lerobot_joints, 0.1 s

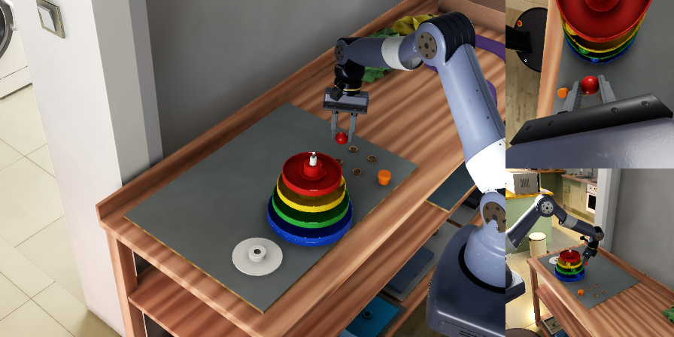R joints 32 53 64 12 77 37, 516 -234 174, -8 28 -96, 96 28 0, 33. Torso joints 524. Base. Camera 63 1135 1280, 35 -67 -65, -89 -46 0
{"j1.pos": 32.1, "j2.pos": 52.5, "j3.pos": 63.8, "j4.pos": 11.6, "j5.pos": 76.7, "j6.pos": 37.4, "grip.pos": 30, "t1.pos": 523.6, "forward.pos": 0.0, "left.pos": 0.0, "turn_left.pos": 0.0}

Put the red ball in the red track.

{"j1.pos": 26.6, "j2.pos": 49.7, "j3.pos": 64.1, "j4.pos": 10.7, "j5.pos": 78.0, "j6.pos": 38.0, "grip.pos": 28, "t1.pos": 523.5, "forward.pos": 0.0, "left.pos": 0.0, "turn_left.pos": 0.0}
